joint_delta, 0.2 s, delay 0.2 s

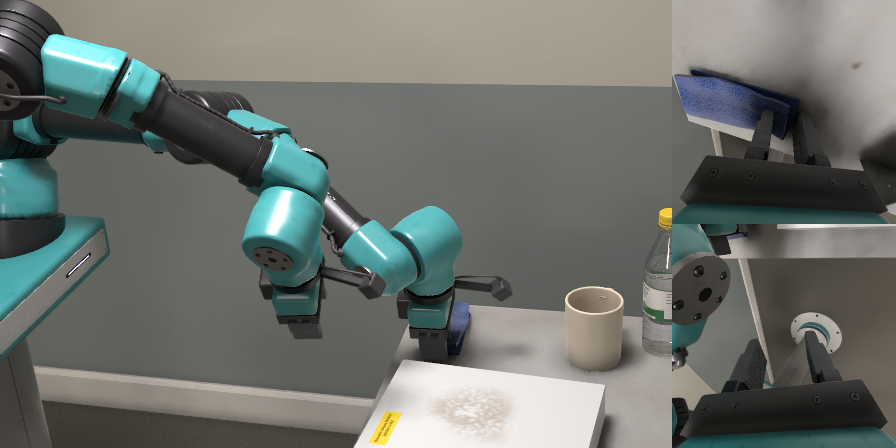R joints -4 47 82 12 54 -12, 683 -163 904, -7 49 -87, 14 -86 -50, 50. L joints -19 84 41 -32 70 37, 811 5 767, -1 21 -98, 6 -98 -21, 27. Camera 1155 -1371 1643, -30 85 -43, 95 29 -8

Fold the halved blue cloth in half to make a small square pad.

L502498506498495501485
